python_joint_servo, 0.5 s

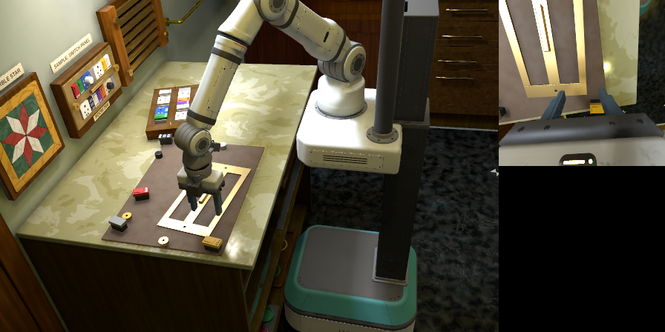R joints -58 42 99 0 39 -26, 356 475 85, 0 0 -100, -100 9 0, 62. Torso joints 580. Base. Camera -88 1347 940, 27 -75 -60, -96 -26 -9
arm.servo_j([-1.015, 0.736, 1.722, -0.007, 0.685, -0.460])
arm.gripper.move(0.062)
torso.move(0.580)
base.move(0.000, 0.000, 0.000)

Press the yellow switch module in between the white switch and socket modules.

arm.servo_j([-1.119, 0.843, 1.545, 0.003, 0.754, -0.324])
